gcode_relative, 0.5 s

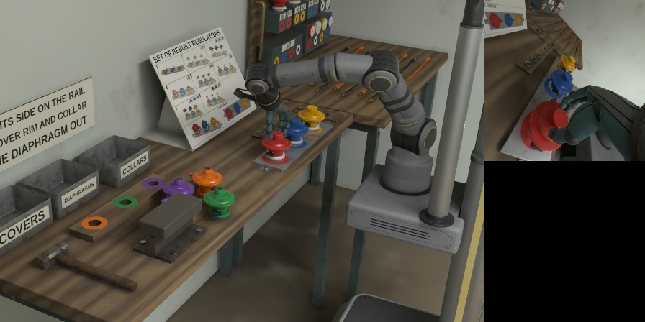R 419 115 89, 0 0 -100, -29 -96 0, 38, tips 12 14 104, 21 64 105, 5 65 105. Base. Camera -254 1806 850, 38 -82 -42, -90 -43 4

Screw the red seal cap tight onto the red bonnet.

G91 G1 X-0.3 Y-1.2 Z0.3 A-0.1 B0.3 C57.4 S40.9
M100 (index) -1.0 0.9 0.0
M100 (middle) 0.1 -1.3 0.0
